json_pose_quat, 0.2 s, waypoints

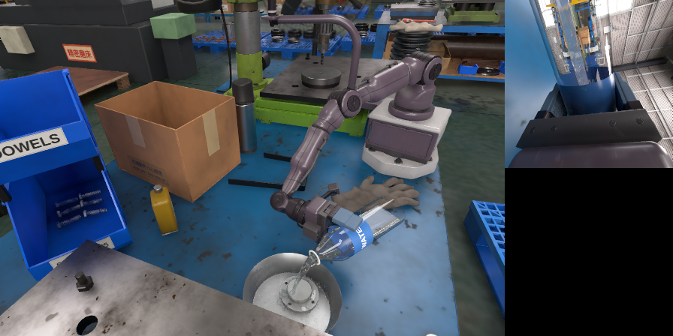R 523 39 100, 4 100 1, 2 -1 100, 69. Camera 976 161 591, -62 -53 -57, -62 78 -6
{"arm": {"position": [0.523, 0.039, 0.100], "rotation": [0.005, 0.021, 0.705, 0.709], "gripper": 0.069}}

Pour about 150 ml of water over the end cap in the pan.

{"arm": {"position": [0.522, 0.039, 0.101], "rotation": [0.002, 0.024, 0.704, 0.710], "gripper": 0.065}}
